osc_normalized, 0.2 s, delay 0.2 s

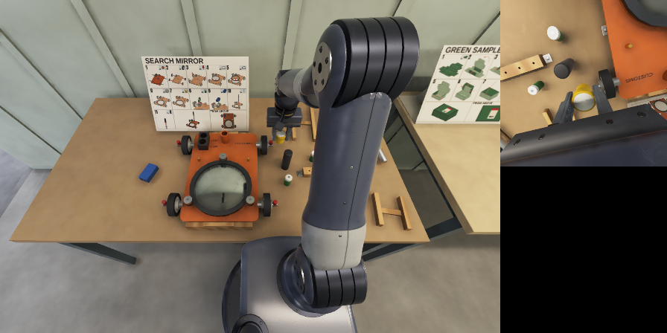R 518 42 132, -1 -1 -100, 1 100 -1, 36. Base. Head 0 57. Camera 11 153 716, 54 0 -84, 0 -100 0

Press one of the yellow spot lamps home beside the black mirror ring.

[-0.115, 0.247, -0.035, -0.010, -0.005, 0.142, 0.61, 0.000, 0.000, 0.000, 0.000, 0.000]
